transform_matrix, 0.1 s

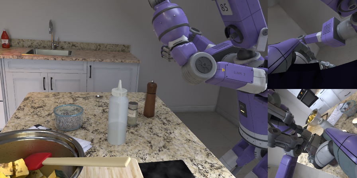R 364 -58 1231, -42 89 -15, 89 37 -28, 0, tips 16 39 121, 19 50 121, 5 45 120, -11 47 119. L 391 -80 1292, -18 -33 -93, 67 65 -35, 33, tips 15 -23 124, 24 -70 125, 7 -71 125, -11 -43 55. Camera 697 848 1353, -15 -94 -30, -99 13 8
right matrix: 0.195 0.885 -0.422 0.364 0.254 0.370 0.894 -0.058 0.947 -0.281 -0.153 1.231; gripper: 0.000; thumb: 0.016 0.039 0.121; index: 0.019 0.050 0.121; middle: 0.005 0.045 0.120; ring: -0.011 0.047 0.119
left matrix: -0.718 0.674 -0.176 0.391 0.689 0.648 -0.326 -0.080 -0.105 -0.355 -0.929 1.292; gripper: 0.033; thumb: 0.015 -0.023 0.124; index: 0.024 -0.070 0.125; middle: 0.007 -0.071 0.125; ring: -0.011 -0.043 0.055

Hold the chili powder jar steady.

right matrix: 0.200 0.883 -0.424 0.365 0.252 0.372 0.893 -0.059 0.947 -0.286 -0.148 1.231; thumb: 0.020 0.071 0.104; index: 0.020 0.035 0.114; middle: 0.005 0.042 0.119; ring: -0.011 0.044 0.118
left matrix: -0.897 0.409 -0.170 0.390 0.443 0.835 -0.325 -0.079 0.009 -0.367 -0.930 1.293; gripper: 0.018; thumb: 0.020 -0.065 0.105; index: 0.021 -0.047 0.117; middle: 0.006 -0.050 0.116
